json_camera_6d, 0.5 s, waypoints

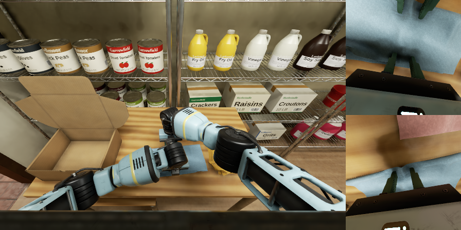R -10 180 712, 2 84 53, 100 -6 6, 35. L 6 254 634, -2 55 83, 100 -6 6, 35. Base. Head 0 44. Camera 1439, 0 -72 -69
{"right": {"position": [-0.010, 0.180, 0.712], "rotation": [-0.085, -0.532, 0.843, 0.996, -0.059, 0.063], "gripper": 0.035}, "left": {"position": [0.006, 0.254, 0.634], "rotation": [-0.080, -0.832, 0.549, 0.997, -0.058, 0.058], "gripper": 0.035}, "base": [0.000, 0.000, 0.000], "head": [0.001, 0.768]}

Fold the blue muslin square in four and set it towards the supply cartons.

{"right": {"position": [-0.009, 0.182, 0.714], "rotation": [-0.085, -0.528, 0.845, 0.996, -0.059, 0.063], "gripper": 0.020}, "left": {"position": [0.006, 0.256, 0.636], "rotation": [-0.080, -0.830, 0.552, 0.997, -0.058, 0.058], "gripper": 0.021}, "base": [0.000, 0.000, 0.000], "head": [0.001, 0.767]}
